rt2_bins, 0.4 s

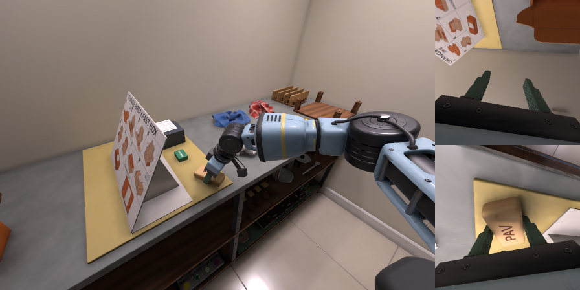R 634 -151 849, 30 26 -92, -67 74 -1, 55. L 601 404 1246, 65 0 -76, 0 100 0, 64. Base. Head -19 35. Camera 206 -29 1301, 77 -27 -58, -33 -94 0

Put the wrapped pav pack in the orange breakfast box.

0 128 128 143 128 128 128 132 128 128 128 128 128 128 107 128 128 128 128 128
